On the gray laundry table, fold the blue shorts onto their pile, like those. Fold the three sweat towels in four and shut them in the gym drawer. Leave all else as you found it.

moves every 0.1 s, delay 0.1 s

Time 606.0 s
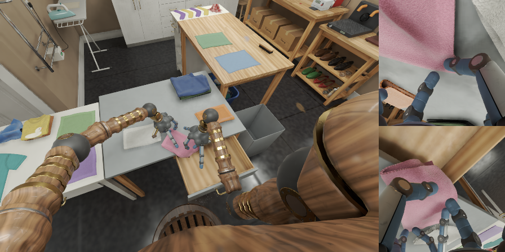C556 R504725361467593485412464471025t500478679i646500658m500522679r355500658e551677272 L469736400535593513413537469018t500518678i644500659m500480679r354500657e398625309 E480556

R505495510502500499500 Lt500519507
R506496510502500498500
R506496509
R506495509501500499500e501499510
R506495508501500499500
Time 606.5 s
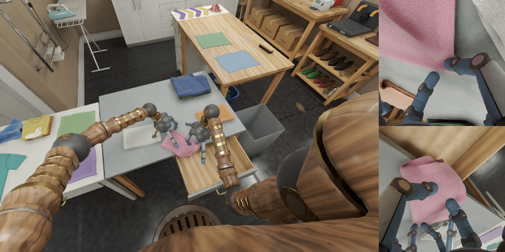C556 R507722367469594488411467469025t500478679i646500658m500522679r355500658e549677276 L469736400535593513413537469018t500518678i644500659m500480679r354500657e398625309 E480556

R508495509502500498500
R509495510
R508496509501500498500
R506497506
R505497504501499499500
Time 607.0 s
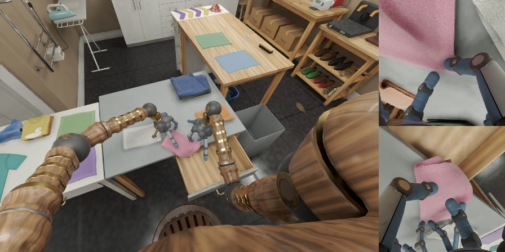C556 R511721371471595489410469469025t500478679i646500658m500522679r355500658e550676279 L469736400535593513413537469018t500518678i644500659m500480679r354500657e398625309 E480556

R505498504
R504498503501500499500
R503498503
R503498502500500499500
R503499501500500499500e504500505
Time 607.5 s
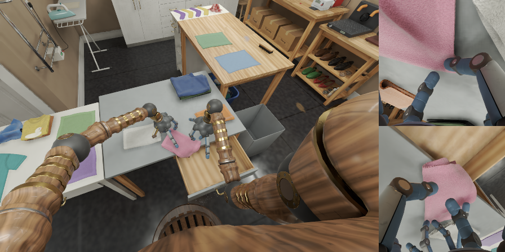C556 R513720374473596490410471468025t500478679i646500658m500522679r355500658e550676281 L469736400535593513413537469018t500518678i644500659m500480679r354500657e398625309 E480556

R502499501 Lt500518508
hold
R500499500
hold
hold
R499500500
